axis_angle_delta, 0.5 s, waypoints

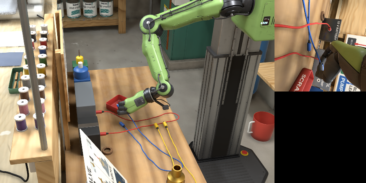R 133 -636 58, -68 -51 -52, 62 -78 -4, 2, tips 18 35 106, 18 59 108, 7 44 65, -10 42 57. Base. Camera 1382 -851 949, -82 19 -53, 21 98 2

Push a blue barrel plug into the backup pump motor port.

position: -0.9 -2.7 0.1; rotation: 0.19 0.65 0.74 18.9; gripper: 0.0; thumb: 0.2 2.1 -1.3; index: 0.4 -2.0 -1.4; middle: 0.0 0.0 -0.1; ring: 0.0 0.0 0.0
base: 0.0 0.0 0.0
